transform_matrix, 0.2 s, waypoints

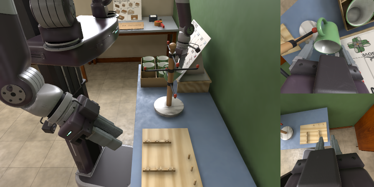R 312 -439 352, 68 17 -71, 25 -97 1, 26. L 430 262 184, -15 -17 -97, 39 90 -22, 86. Base. Camera 446 -699 686, -20 79 -58, 97 22 -4
right matrix: 0.689 0.255 0.679 0.312 0.186 -0.967 0.174 -0.439 0.701 0.006 -0.713 0.352; gripper: 0.026
left matrix: -0.911 0.385 -0.148 0.430 0.408 0.896 -0.175 0.262 0.065 -0.219 -0.973 0.184; gripper: 0.086
base: 0.000 0.000 0.000

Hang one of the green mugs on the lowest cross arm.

right matrix: 0.688 0.255 0.679 0.312 0.186 -0.967 0.175 -0.439 0.701 0.006 -0.713 0.352
left matrix: -0.910 0.382 -0.159 0.438 0.408 0.894 -0.183 0.239 0.072 -0.232 -0.970 0.187; gripper: 0.060
